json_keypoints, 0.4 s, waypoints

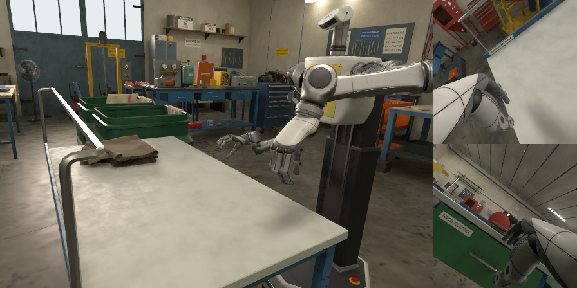R 392 -392 771, 72 17 -67, 66 14 74, 70, tips 12 7 134, 25 94 135, 6 94 135, -11 94 131. L 575 467 984, -25 -6 -97, -94 -24 25, 30, tips 15 -28 135, 24 -73 135, 7 -73 135, -11 -74 131. Base. Camera 993 1029 1236, -35 -90 -26, -94 35 4
{"right": {"points": [305.2, -411.7, 852.0, 362.3, -398.2, 738.0, 421.3, -385.2, 804.6], "thumb": [11.6, 7.5, 133.5], "index": [25.2, 93.7, 135.5], "middle": [6.5, 93.5, 135.2], "ring": [-11.2, 94.0, 131.2]}, "left": {"points": [604.8, 474.5, 1099.9, 551.9, 461.0, 990.1, 598.5, 472.9, 977.5], "thumb": [14.7, -27.5, 134.5], "index": [24.5, -73.5, 135.0], "middle": [6.6, -73.5, 135.3], "ring": [-11.0, -73.6, 131.5]}, "base": [0.0, 0.0, 0.000]}

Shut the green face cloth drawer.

{"done": true}
